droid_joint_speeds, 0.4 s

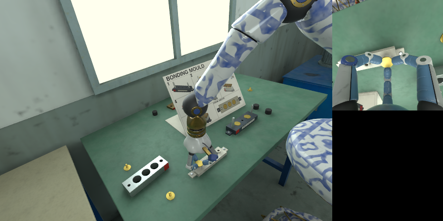R joints -43 46 9 100 -11 36 8, 366 365 851, -1 -1 -100, 64 77 -1, 23, tips 0 -22 132, 16 9 132, -16 9 132. Torso joints 577. Base. Camera 3 649 1375, 76 -39 -52, -51 -85 -12

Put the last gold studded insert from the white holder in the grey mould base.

[0.01, -0.06, 0.01, 0.01, 0.01, 0.05, -0.01, 0.94, 0.000, 0.005, -0.002, -0.005, -0.005, -0.003, 0.005, -0.004, -0.005, 0.000, 0.000, 0.000, 0.000]
